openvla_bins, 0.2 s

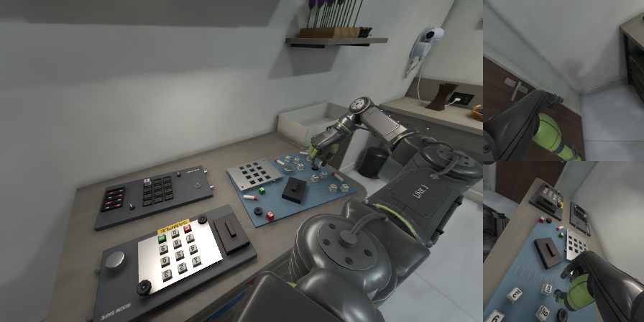R 288 10 659, -1 82 58, -99 7 -11, 13, tips 15 27 124, 15 66 125, 7 43 74, -10 40 66, -21 39 60. L -555 340 -49, 0 82 58, 81 33 -48, 96, tips 15 12 123, 21 -106 124, 4 -106 125, -13 -107 122, -28 -104 102. Base. Head -54 35. Camera 476, 0 -82 -58

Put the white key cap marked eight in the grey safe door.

128 139 136 127 107 113 34 128 128 128 128 128 128 128 128 128 128 128 128 128 128 128 128 128 128 128 128 128 255 128 128 128 128 128 128 128 128 128 128 128 128 128 128 128 128 128 128 128 128
